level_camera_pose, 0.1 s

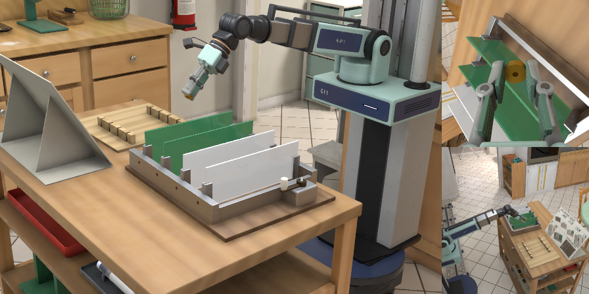R -79 507 1579, -54 72 -43, 21 61 76, 24. Base. Camera 688, 1 39 92, 100 -1 0
R480627645446572457521561576024 B500500500

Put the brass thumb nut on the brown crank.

R493627630452573452496553585000
